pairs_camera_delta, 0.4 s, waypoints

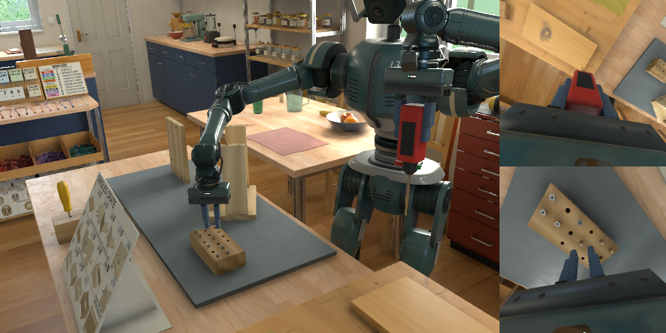R -106 163 1309, 6 93 37, -99 1 12, 19. L 306 -62 867, -1 97 25, -72 -18 67, 42. Base. Camera 737, -5 -93 -37

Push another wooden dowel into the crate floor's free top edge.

R: position x=+2 y=+31 z=+6 rotation rx=-0.2 ry=-0.1 rz=+0.1 | L: position x=+0 y=-1 z=+0 grip=-10 | base forward=+0 left=+0 turn_left=+0.0
